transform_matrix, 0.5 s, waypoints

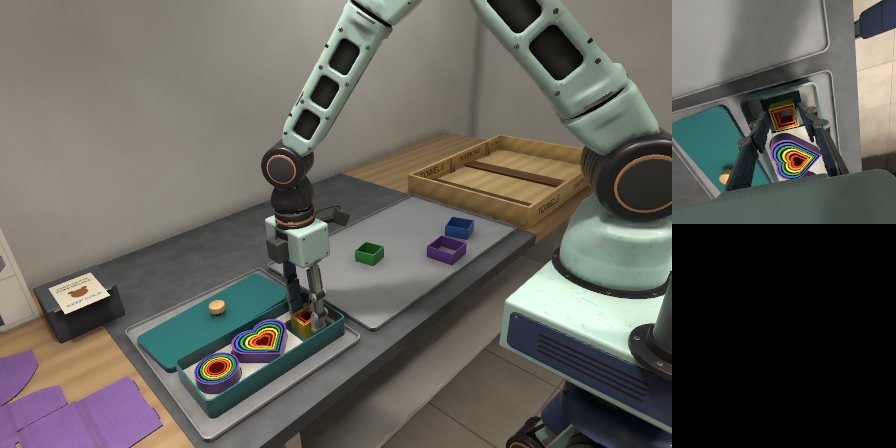R 415 250 43, -1 -1 -100, -100 2 1, 51. Base. Camera -110 632 535, 67 -60 -44, -68 -73 -6
matrix: -0.021 -1.000 -0.009 0.415 -1.000 0.021 -0.008 0.250 0.008 0.009 -1.000 0.043; gripper: 0.051
base: 0.000 0.000 0.000

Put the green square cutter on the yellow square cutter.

matrix: -0.015 -1.000 -0.006 0.417 -1.000 0.015 -0.008 0.245 0.008 0.006 -1.000 0.076
base: -0.001 0.001 0.000
